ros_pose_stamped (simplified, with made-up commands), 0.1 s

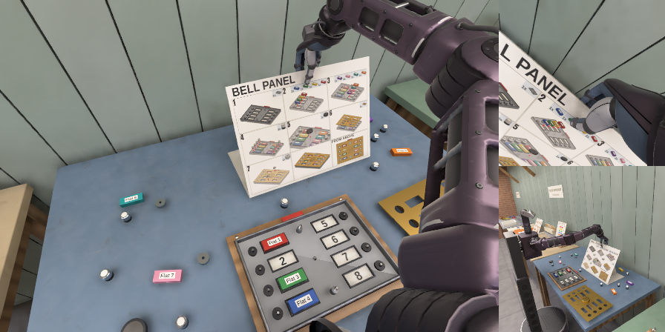R 603 -371 248, -14 0 -99, 99 2 -14, 9, tips 13 28 105, 20 50 105, 5 50 106, -8 34 55, -18 33 50. Base. Camera 124 -31 562, 61 -24 -76, -36 -93 0
pose: {position: {x: 0.6030, y: -0.3708, z: 0.2484}, orientation: {x: -0.699, y: -0.711, z: 0.050, w: 0.048}}
gripper: {position: 0.0094}
thumb: {thumb_x: 0.0129, thumb_y: 0.0278, thumb_z: 0.1049}
index: {index_x: 0.0201, index_y: 0.0495, index_z: 0.1054}
middle: {middle_x: 0.0052, middle_y: 0.0500, middle_z: 0.1055}
ring: {ring_x: -0.0081, ring_y: 0.0343, ring_z: 0.0549}
little: {little_x: -0.0182, little_y: 0.0332, little_z: 0.0498}
base: {forward: 0.0000, left: 0.0000, turn_left: 0.000}

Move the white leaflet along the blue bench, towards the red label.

pose: {position: {x: 0.6031, y: -0.3710, z: 0.2484}, orientation: {x: -0.699, y: -0.711, z: 0.050, w: 0.048}}
gripper: {position: 0.0000}
thumb: {thumb_x: 0.0129, thumb_y: 0.0338, thumb_z: 0.1049}
index: {index_x: 0.0201, index_y: 0.0445, index_z: 0.1054}
middle: {middle_x: 0.0052, middle_y: 0.0440, middle_z: 0.1055}
ring: {ring_x: -0.0081, ring_y: 0.0343, ring_z: 0.0550}
little: {little_x: -0.0179, little_y: 0.0333, little_z: 0.0492}
base: {forward: 0.0001, left: -0.0001, turn_left: 0.000}
